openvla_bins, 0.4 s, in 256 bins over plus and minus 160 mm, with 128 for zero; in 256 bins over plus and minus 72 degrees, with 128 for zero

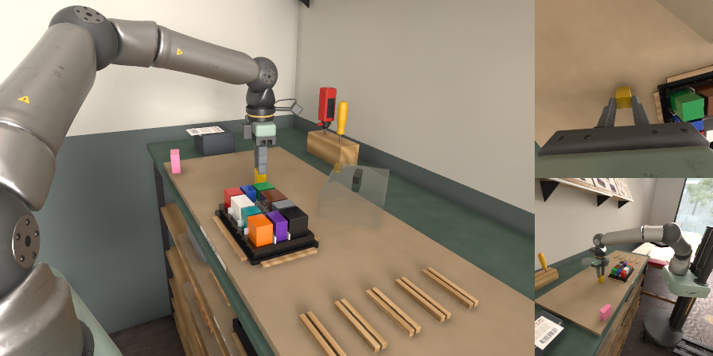R -18 -28 889, -1 92 39, 25 38 -89, 27. Base. Camera 401, 1 -92 -39

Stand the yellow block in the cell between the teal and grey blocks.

128 111 114 128 127 128 2 128 128 128
